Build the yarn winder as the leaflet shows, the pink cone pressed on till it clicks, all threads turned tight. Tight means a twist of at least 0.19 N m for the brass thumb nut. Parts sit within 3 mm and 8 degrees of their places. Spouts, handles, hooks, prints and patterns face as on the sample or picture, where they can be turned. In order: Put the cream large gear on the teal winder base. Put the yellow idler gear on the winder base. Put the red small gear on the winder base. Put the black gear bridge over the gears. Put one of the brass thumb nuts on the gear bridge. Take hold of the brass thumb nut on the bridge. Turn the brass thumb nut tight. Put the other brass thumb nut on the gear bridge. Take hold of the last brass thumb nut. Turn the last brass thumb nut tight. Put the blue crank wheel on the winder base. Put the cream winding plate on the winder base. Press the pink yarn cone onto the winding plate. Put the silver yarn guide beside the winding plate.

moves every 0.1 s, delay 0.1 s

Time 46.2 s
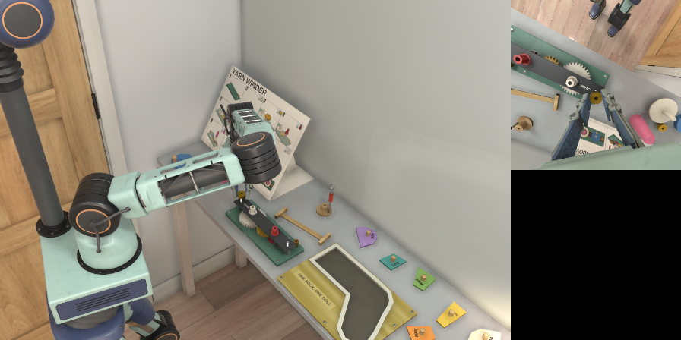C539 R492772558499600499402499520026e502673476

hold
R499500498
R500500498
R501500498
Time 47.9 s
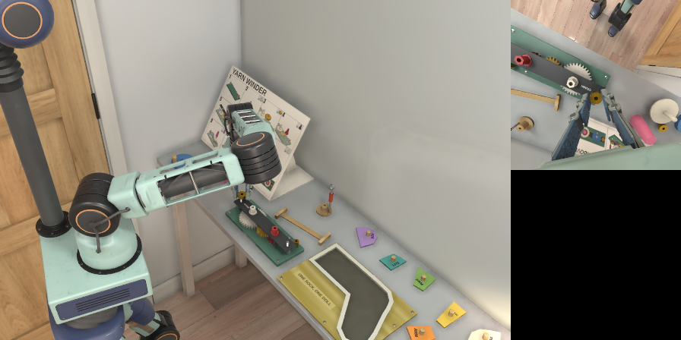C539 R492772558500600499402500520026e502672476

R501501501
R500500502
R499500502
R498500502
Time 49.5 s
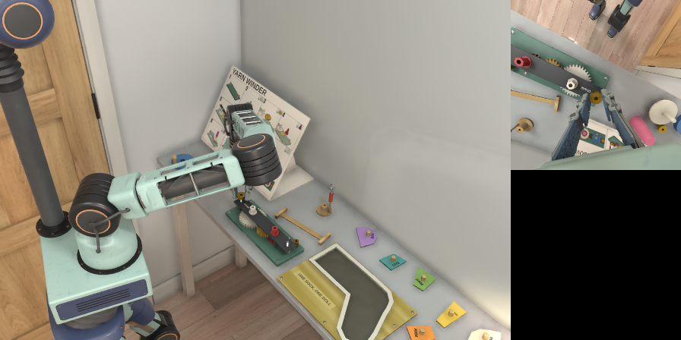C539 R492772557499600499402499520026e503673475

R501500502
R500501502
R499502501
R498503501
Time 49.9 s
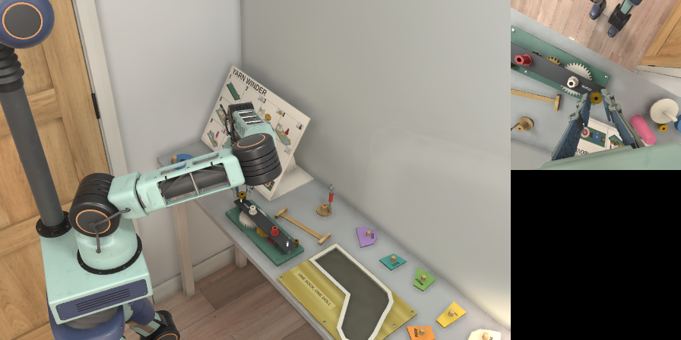C539 R492772558499600499402499520026e503673476

R497504501
hold
R497504500
hold
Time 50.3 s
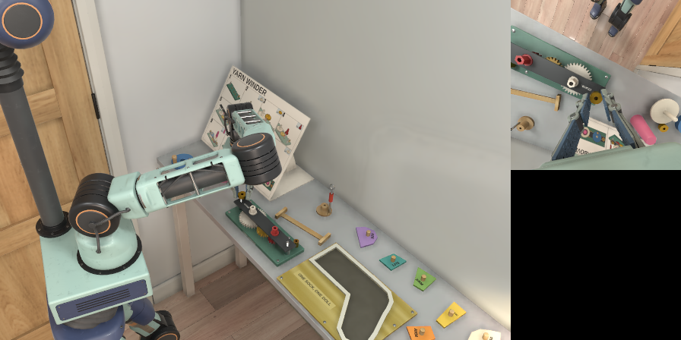C539 R492772558500600499402500520026e503673476

hold
R497501500
R497498500
R499495500
R500493500
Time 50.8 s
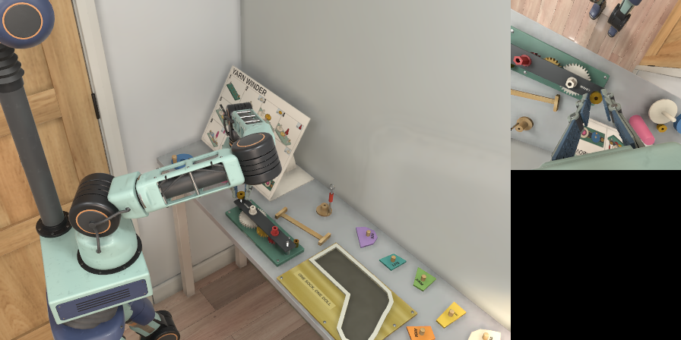C539 R491772558499600500402500520026e502673476

R501495500
hold
hold
hold
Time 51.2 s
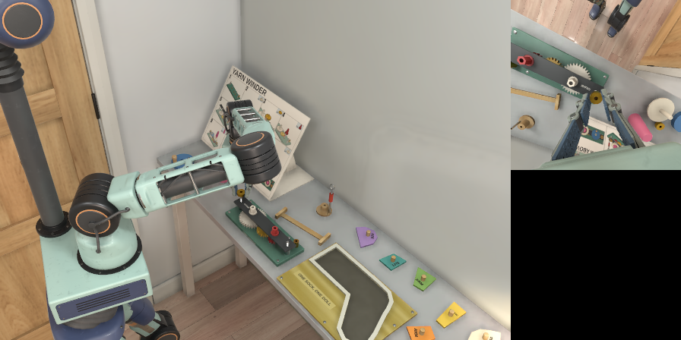C539 R492770558499600500402499520026e502672475

R500503500
R499507499
R499508499
R500506500
R500503500
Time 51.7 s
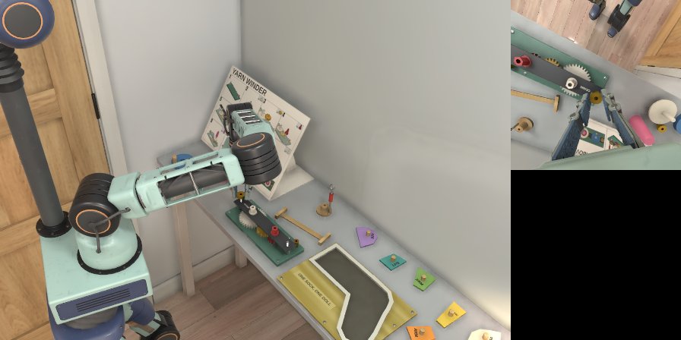C539 R491772557499600500402499520026e502673476

R500501500
hold
hold
R500502500
R500504500500502500500
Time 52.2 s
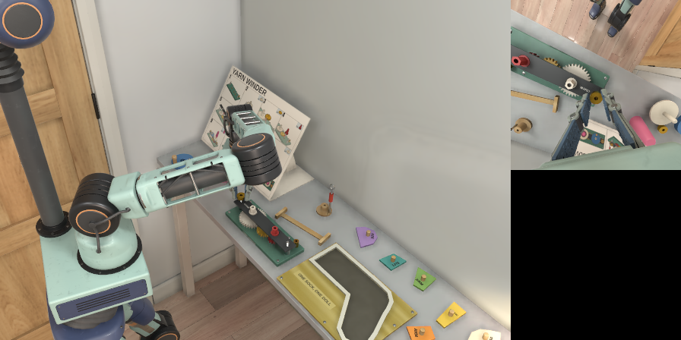C539 R491773557499600500402499520026e503673476

R500504500500510500500
R500501500500521500500
R501500500500535500500e499496502
R501500500500546500500
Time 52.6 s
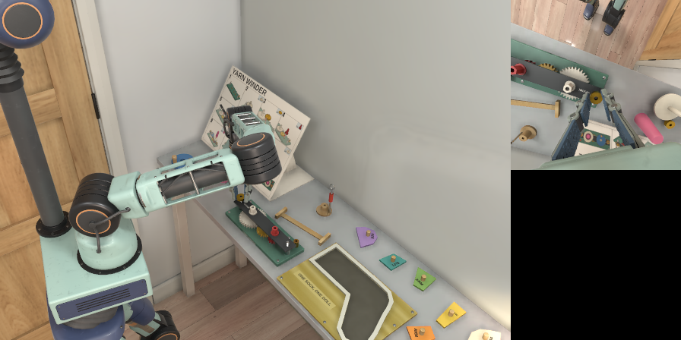C539 R491774557499600500406499535026e502673476

R501500500500550500500
R501500500499551500500
R501500500499552500500e496491504
R501500500500551500500
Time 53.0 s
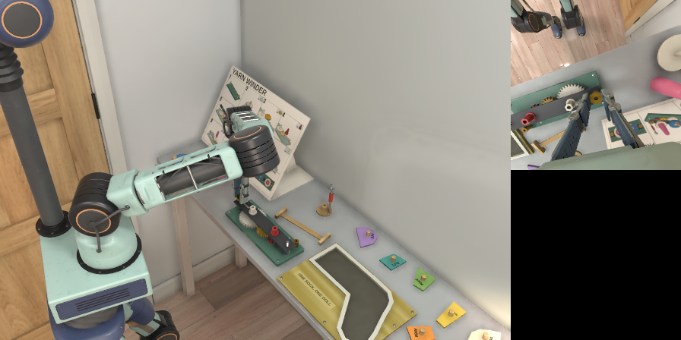C539 R491774557499600499455500589026e501669478

R501500499499552500500
R501500499499552500500
R501500499499551500500e495490506
R501500499499552500500
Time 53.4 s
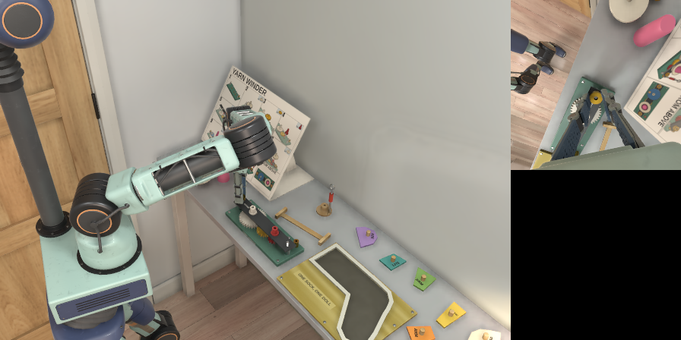C539 R491774558500600500530500595026e499664480

R501500499499552500500
R501500498499552500500
R501500498499552501500
R501501498499552501500e494490507
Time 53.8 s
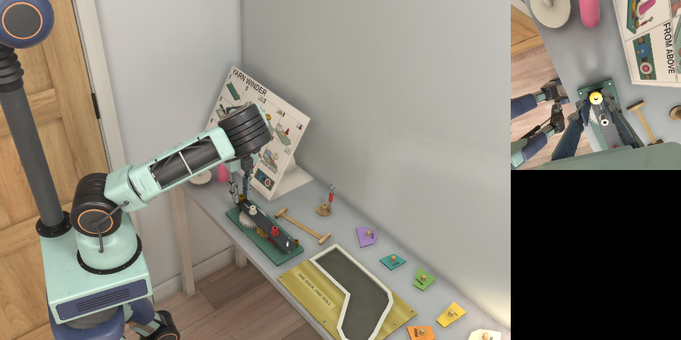C539 R492774558500600500589500546026e496658483

R500501498499552501500
R500501498499552501500
R500501498499552501500
R499501498499551501500
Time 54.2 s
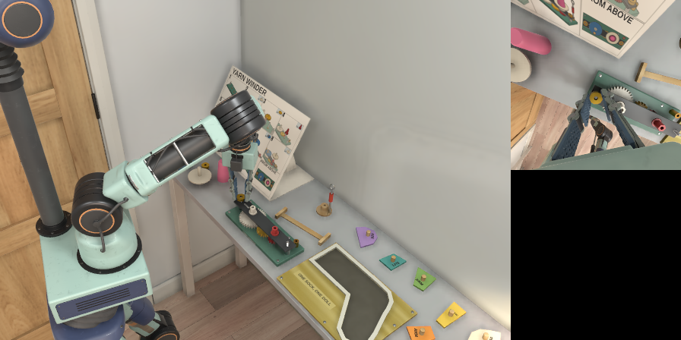C539 R492774558500600499595499469026e492653487

R499501498500552501500
R499501498500552500500e490490508
R499501499500550500500
R498501499500551500500
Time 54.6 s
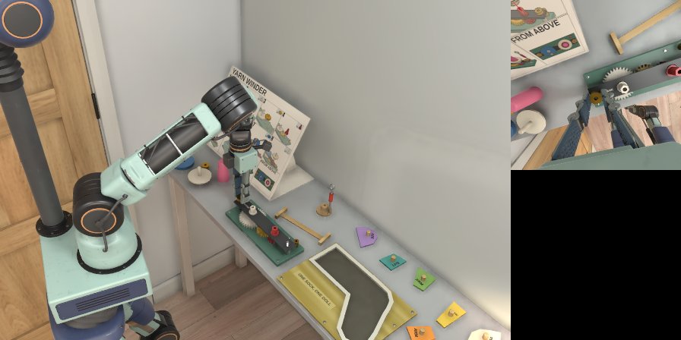C539 R492774557500600499546499411025e488648491

R498501499500552500500
R498501499500552500500
R498501500500551500500
R498502500500550500500
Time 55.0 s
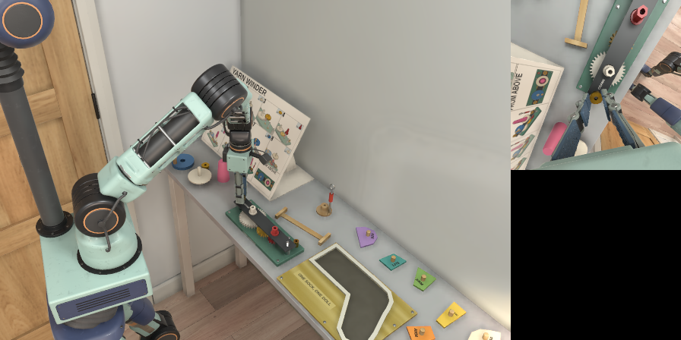C539 R493774557500600499470499405025e482643495

R498502500500540500500
R498502501500528500512
R499502501500514500500
R500501500500504500500
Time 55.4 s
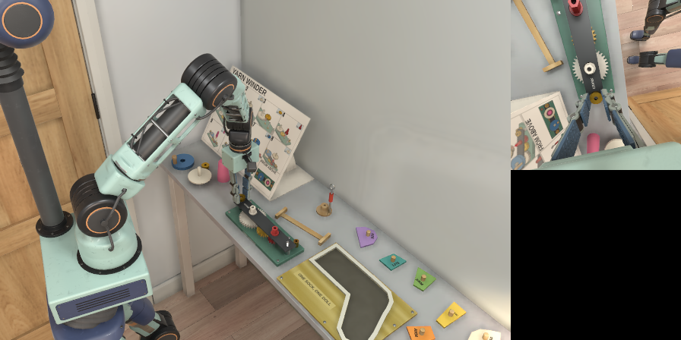C539 R492774557500600499420499439029e477640500

hold
hold
hold
R500500500500489500500
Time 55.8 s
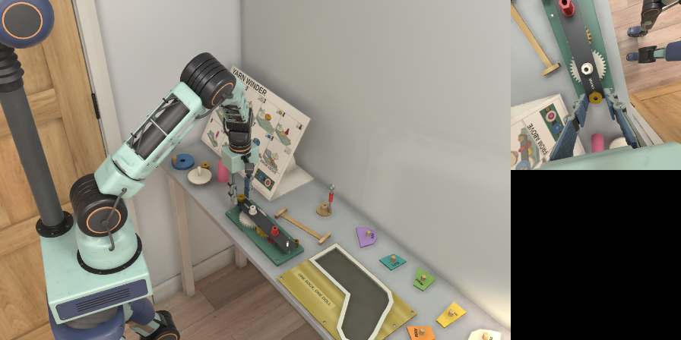C539 R492775557500600499418499442038e477640500

R500500500500477500500
R500500500500464500500
R500500500500454500500
R500500500500450500500
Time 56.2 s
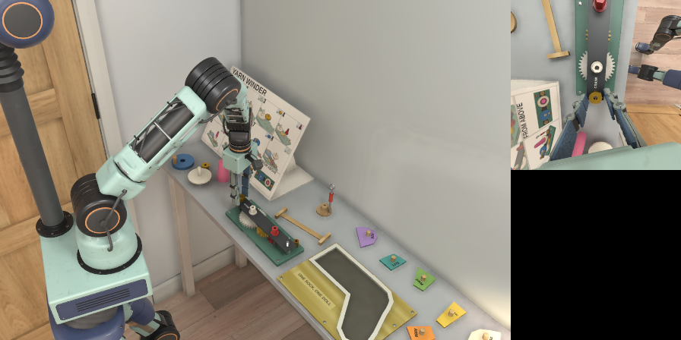C539 R492775557500600498450499414038e480641498

R500500500500449500500
R500500500500449500500
R500500500500449500500
R501500500500448501500
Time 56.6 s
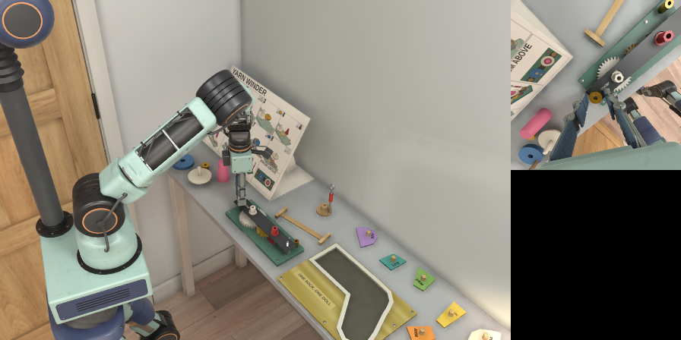C539 R492775557500600498526498403038e485646493

R501500500500449501500
R500500500501448500500
R500500500501447500500
R500500500500448500500
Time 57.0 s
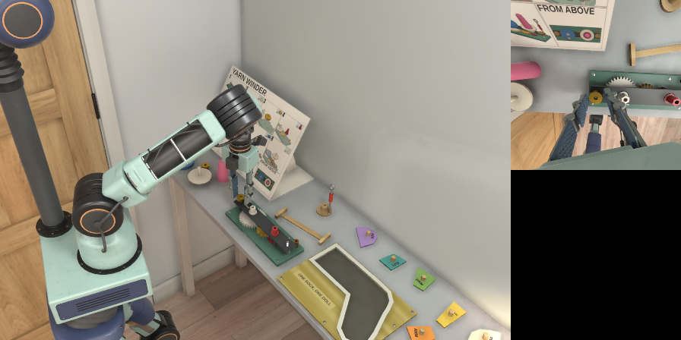C539 R492775557500600499587500451038e491651488

R500500501500449500500
R500500500500449500500e510515492
R500500500500448500500
R500500500500449500500
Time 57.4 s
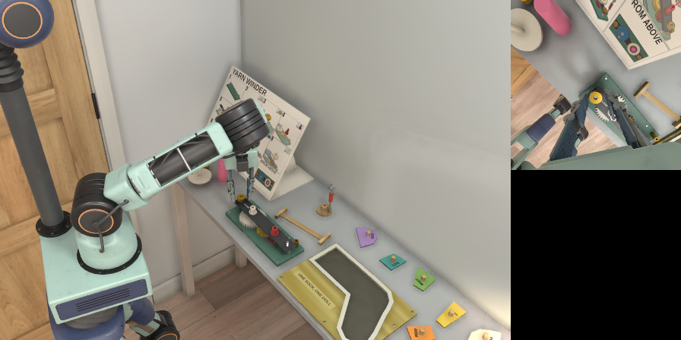C539 R492775557500600498596501527038e495657484

R500500500500448500500
R500500500500448501500
R500500500500448501500
R500501500500448500500e507514493
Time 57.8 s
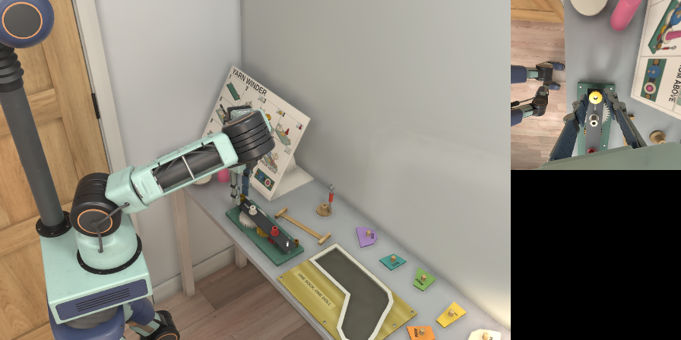C539 R492775557499600499548502588038e498663481

R500501500500447500500
R500500500500447500500
R500500500500448500500
R500500500500449500500
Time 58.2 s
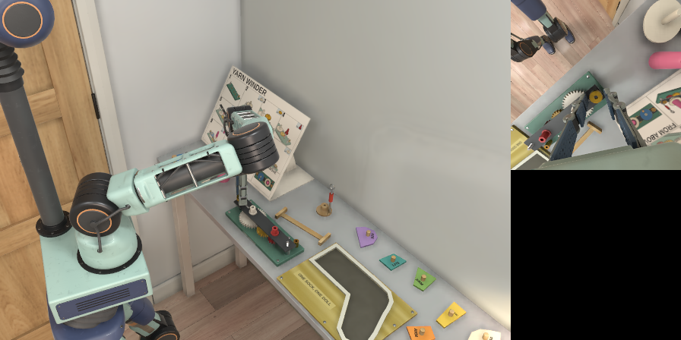C539 R492775558500600499470501596038e501668479

R501500500500448500500e504511495
R500500500500448500500
R500500500500450500500
R500500500500459500500
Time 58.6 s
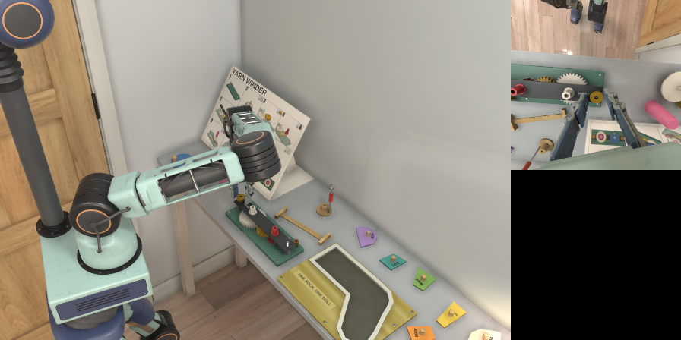C539 R492775558500600499411501546038e502672477

R500500500500471500500e502507499
R500500500500485500500
hold
hold
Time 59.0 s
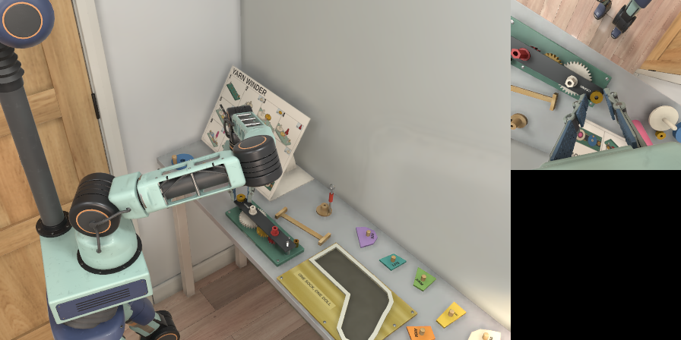C539 R492775558500600499401500512038e503675476

R500500500500500500480
hold
hold
hold
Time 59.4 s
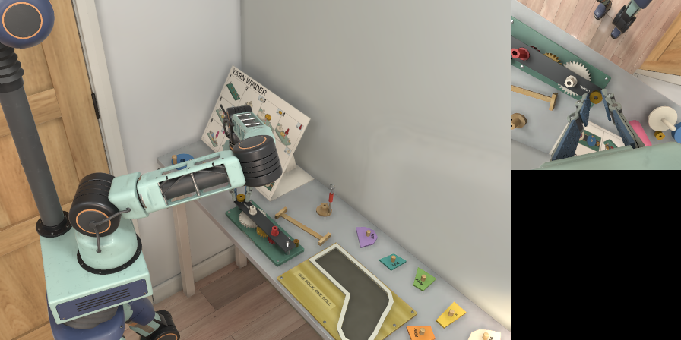C539 R491775558500600499401500512027e503675477

hold
hold
hold
hold
R501500500500511500500
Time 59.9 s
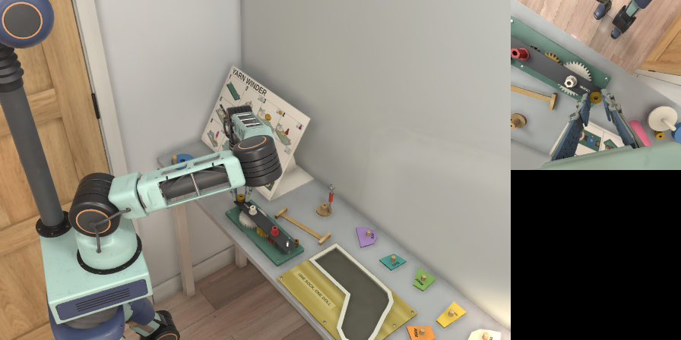C539 R491775558500600499401500512026e503675476

R501500500500524500500
R501500500500538500500
R501500500500549500500e498493502
R501500500500553500500
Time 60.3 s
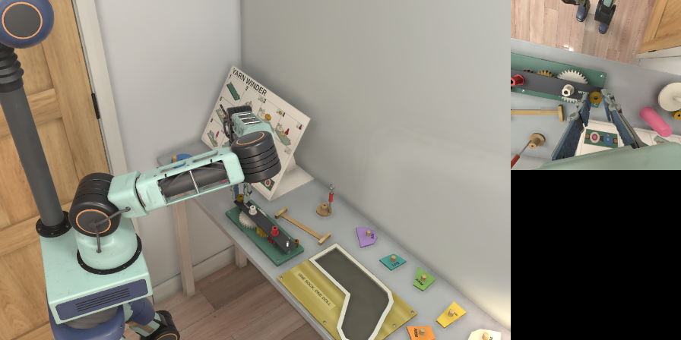C539 R491775558500600499414500552026e502673477

R501500500500555500500
R501500500500554500500e496491504
R501500500500555500500
R501500500500554500500
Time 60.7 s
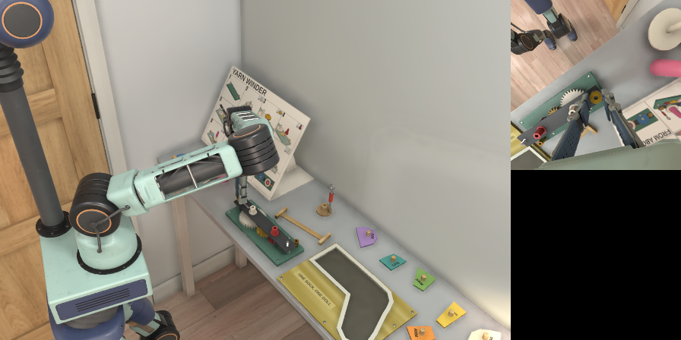C539 R492775558500600499480501598026e501669479

R501500500499554500500
R501500500500553500500e496491504
R501500500500554500500
R501500500499554500500
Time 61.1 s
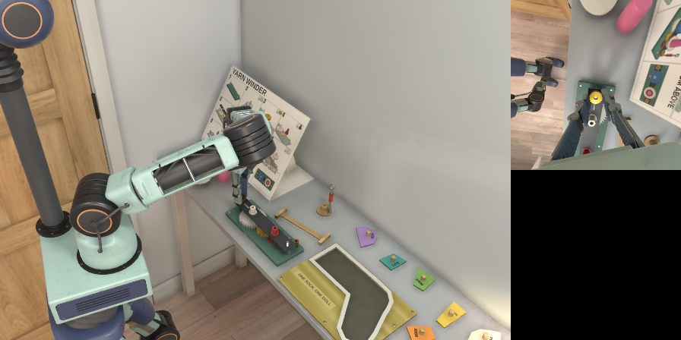C539 R492775557500600499557501582026e499664480

R501500500499554500500
R501500500500554500500
R501500500500554500500
R501500500500554500500
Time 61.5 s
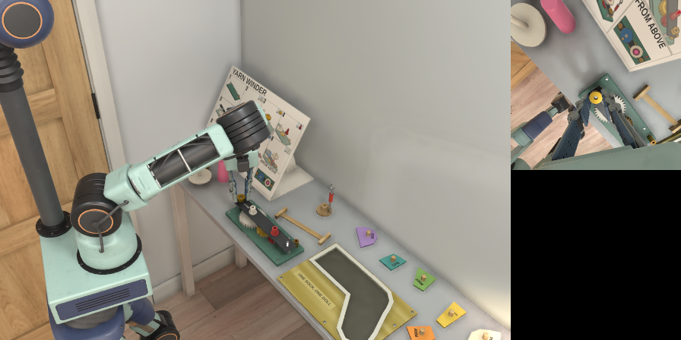C539 R492775557500600499599500514026e496658484

R501501500500553500500e492489508
R501501500500553500500
R501501500500554500500
R501501500500554500500
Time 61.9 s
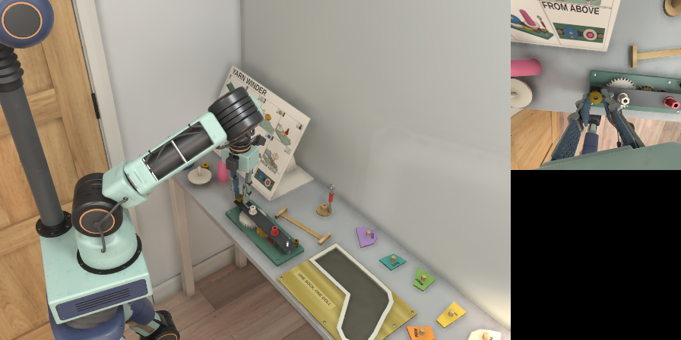C539 R492775557500600499578499438026e492652487

R501501500500554500500
R501501500500554500500
R501501500500553500500
R501501500500554500500
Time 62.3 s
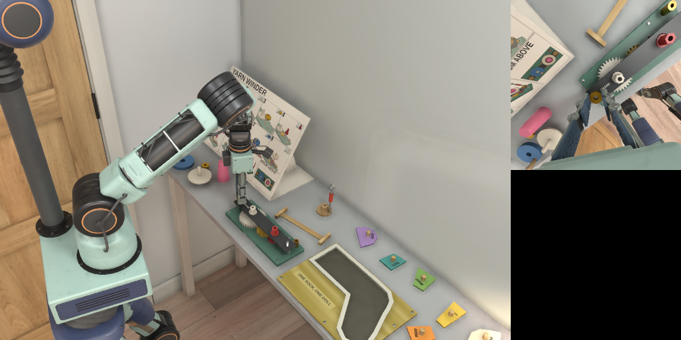C539 R492775557500600499508499400026e486646492

R501501500500554500500
R501501500499554500500
R501501500499551500500
R501501500500542500500
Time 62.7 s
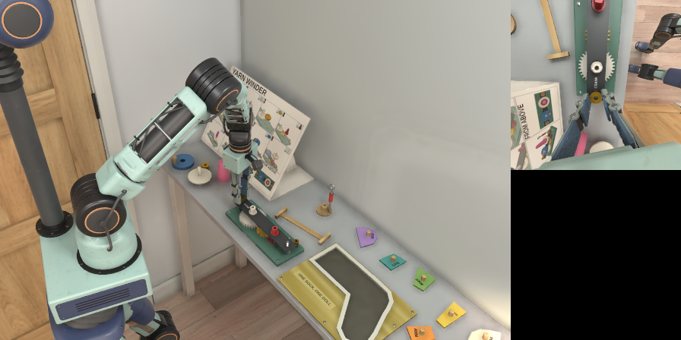C539 R492775557500600499433499426026e480641498

R501501500499530500512
R501501500499516500500
R500501500500505500500
hold
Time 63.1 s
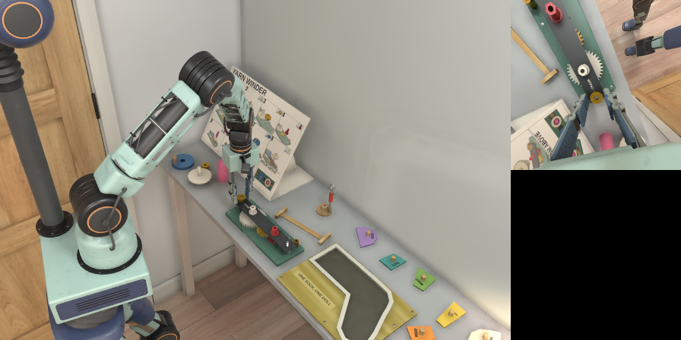C539 R493775557500600498410499456038e476639501

hold
hold
R500500500500489500500
R500500500500476500500e510506492
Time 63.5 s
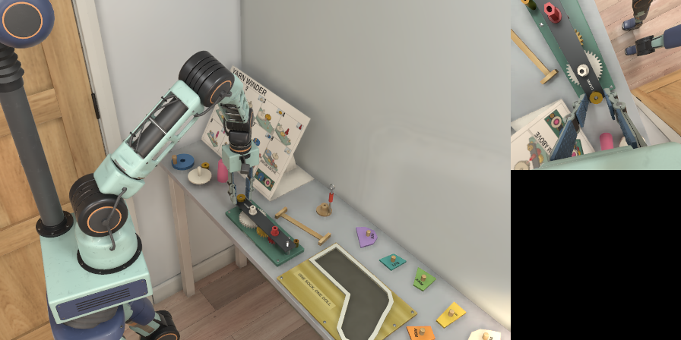C539 R493775557500600499411499454038e476639501

R500500499500463500500
R500500500500452500500
R500500500500447500500
R500500501500446500500
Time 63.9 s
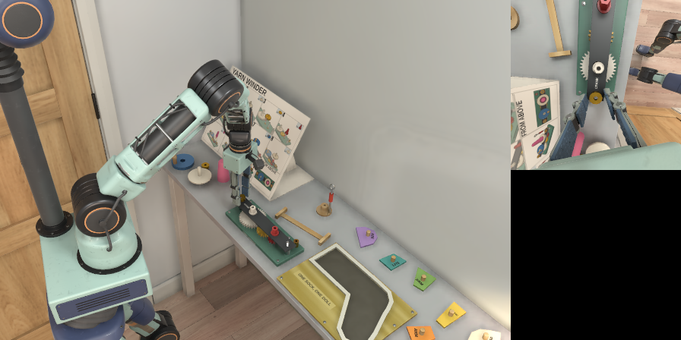C539 R492775557500600498454499411038e481642497

R500500500500447500500
R500500500500448500500
R500500500500447501500
R500500500500447501500
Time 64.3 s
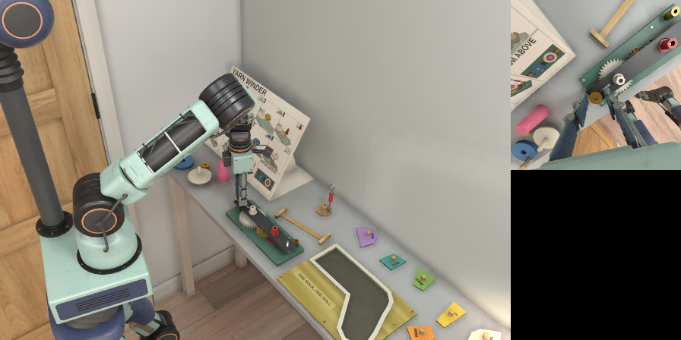C539 R492775557500600498533498406038e487647492

R500501500501446500500
R500500500501446500500
R500500500500447500500
R500500500500447500500
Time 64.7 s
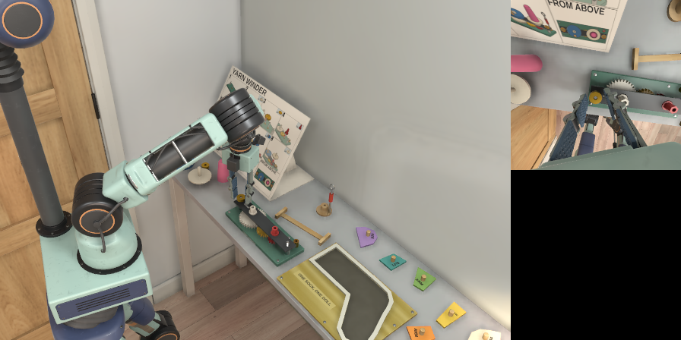C539 R492775557500600499592500460038e492653487

R500500500500447500500
R500500500500447500500e510516491
R500501500500447500500
R500500500500447500500
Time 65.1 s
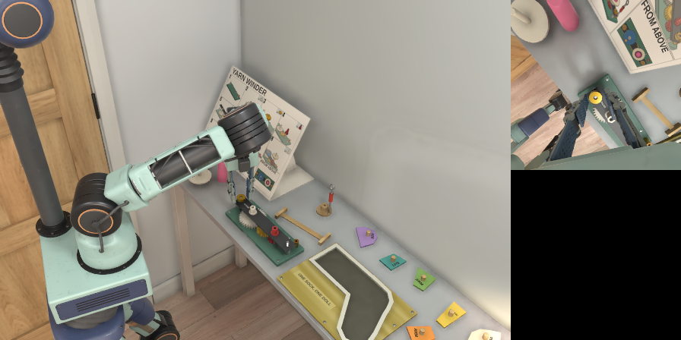C539 R492775557500600499592501540038e496659483

R500500500500447500500
R500500500500446501500
R500500500500448501500
R500500500500447500500
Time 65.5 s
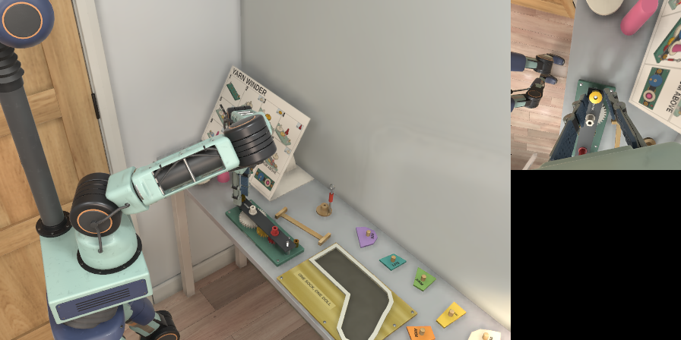C539 R492775558499600499534501594038e499664481

R500500500500447500500e506514494
R500500500500446500500
R500500500500447500500
R500500500500446500500
